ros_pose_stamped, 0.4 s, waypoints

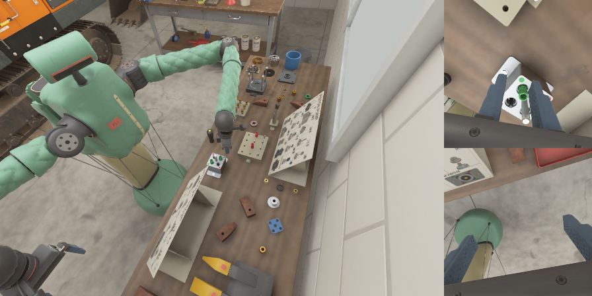R 507 -579 359, 0 0 -100, 0 -100 0, 110. L 691 107 138, 0 0 -100, 47 -88 0, 30. Base. Camera 968 -386 984, -30 48 -83, 90 42 -8
right_pose: {position: {x: 0.5071, y: -0.5791, z: 0.3590}, orientation: {x: -1.000, y: 0.000, z: 0.002, w: 0.001}}
right_gripper: {position: 0.1100}
left_pose: {position: {x: 0.6906, y: 0.1072, z: 0.1376}, orientation: {x: 0.970, y: 0.242, z: -0.001, w: 0.002}}
left_gripper: {position: 0.0298}
base: {forward: 0.0000, left: 0.0000, turn_left: 0.000}

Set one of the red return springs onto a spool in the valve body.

right_pose: {position: {x: 0.5069, y: -0.5796, z: 0.3590}, orientation: {x: -1.000, y: 0.000, z: 0.001, w: 0.001}}
left_pose: {position: {x: 0.7794, y: 0.2122, z: 0.1172}, orientation: {x: 1.000, y: -0.008, z: -0.003, w: 0.001}}
base: {forward: 0.0000, left: -0.0001, turn_left: 0.000}
